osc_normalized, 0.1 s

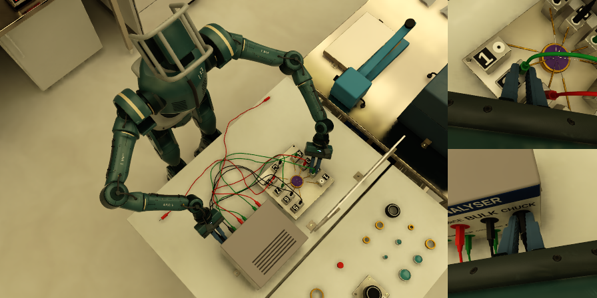R 581 -274 117, 74 1 -67, 1 -100 -1, 12. L 638 230 65, 39 -54 -74, -81 -59 0, 12. Base. Camera 785 -448 1783, -27 25 -93, 70 72 -1

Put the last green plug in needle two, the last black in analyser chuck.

[0.000, 0.000, 0.000, 0.000, 0.000, 0.000, 1.00, 0.000, 0.000, 0.000, 0.000, 0.000, 0.000, 1.00, 0.000, 0.000, 0.000]
